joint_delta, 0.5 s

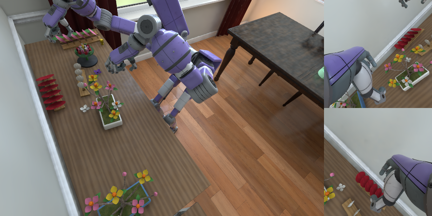R joints 135 46 -47 76 68 -107 18, 580 -312 417, 0 0 -100, 100 6 0, 40, tips 15 9 115, 15 84 116, 6 44 74, -10 40 66. L joints 151 30 -68 93 92 -95 41, 498 38 430, 0 0 -100, -89 45 0, 40, tips 15 -9 115, 15 -85 116, 7 -43 74, -10 -40 66. Torso joints 314. Base. Camera 769 477 923, -45 -34 -83, -71 69 11

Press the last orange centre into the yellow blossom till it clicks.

R499501500503500500502499t500500500i500500500m500500500r500500500 L504501503496504494497501t500500500i500500500m500500500r500500500 B500500500
